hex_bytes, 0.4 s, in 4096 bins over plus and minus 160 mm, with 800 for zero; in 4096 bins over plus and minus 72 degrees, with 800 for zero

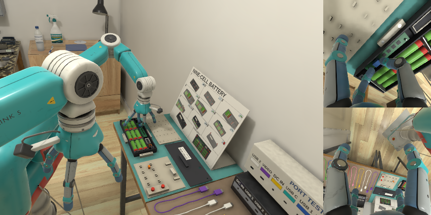R -120 370 314, 0 100 0, 6 0 100, 126, tips 0 -73 123, 72 0 123, 0 72 123, -72 0 123. L -32 663 897, -5 100 -2, 39 0 -92, 19, tips 0 16 123, 76 0 122, 0 -16 123, -80 0 120. Base. Camera 699, 6 53 85, 99 -11 0

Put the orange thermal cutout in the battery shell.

8048007FF8008008000008008008008008008008008008008008008007AE95C6F9800800800D2480081A8028CA8007878007E180373D800773800800800
